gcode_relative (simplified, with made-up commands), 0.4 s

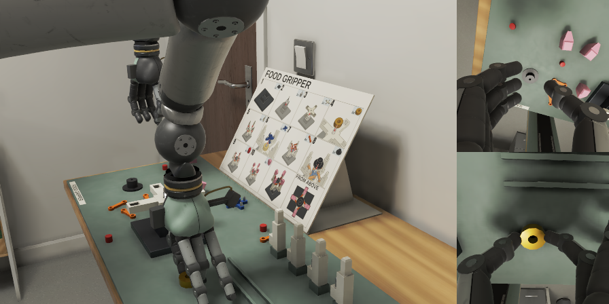R 406 -175 28, 0 0 -100, 10 -99 0, 26, tips 0 -23 144, 23 93 137, 0 21 146, -23 93 137. L 501 294 179, 0 1 -100, 27 -96 -1, 28, tips 0 24 145, 23 -22 146, 0 -22 146, -23 -21 146. Base. Camera 172 -856 479, 40 86 -32, 90 -43 -4

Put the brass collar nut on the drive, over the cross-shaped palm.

T1 G91 G1 X0.0 Y0.3 Z6.6 A0.0 B0.0 C0.0 S11.4
T1 M100 (thumb) 0.0 1.3 0.3
T1 M100 (index) 0.0 -3.6 2.5
T1 M100 (middle) 0.0 -1.4 0.2
T1 M100 (ring) 0.0 -3.9 2.6
T2 G91 G1 X0.0 Y0.0 Z0.0 A0.0 B0.0 C0.0 S28.0
